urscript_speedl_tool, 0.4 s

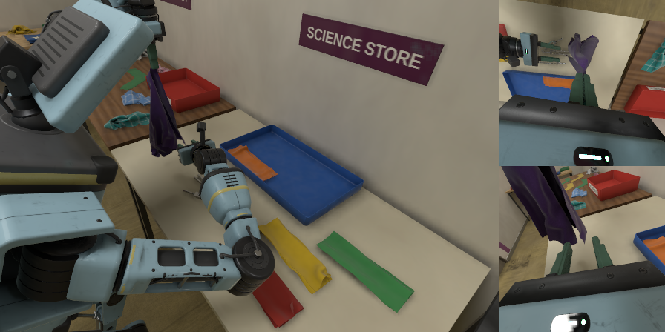R -198 533 790, -49 30 82, 86 -1 52, 38. L -281 283 855, 0 100 0, -51 0 86, 2. Base. Camera 714, 1 62 79, 100 -2 0

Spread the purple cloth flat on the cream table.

speedl(in_tool([0.024, 0.020, 0.062, -0.06, 0.00, 0.03]), a=5) # right
rq_move(167) # right
speedl(in_tool([0.000, 0.000, 0.000, 0.00, 0.00, 0.00]), a=5) # left
rq_move(255) # left
set_base([0.000, 0.000, 0.000])
